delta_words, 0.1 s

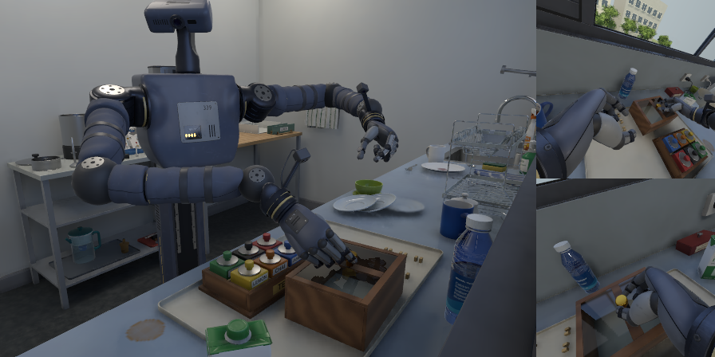R 149 314 623, 73 67 15, 20 0 -98, 9, tips 15 29 124, 16 62 125, 6 44 71, -10 40 63, -21 39 57. L 259 184 912, -58 58 -58, -71 0 71, 17, tips 15 -24 124, 15 -70 126, 6 -44 74, -10 -40 66, -22 -39 60. Base. Camera 431, 0 26 97, 100 0 0

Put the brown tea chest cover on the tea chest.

R left 3 up 33 away 2 tipaway 0 close 9t502520493i503479492m500500498r500500498l500500498 L right 0 open 1t500500500i500501500m500500500r500500500l500500500 B500500500
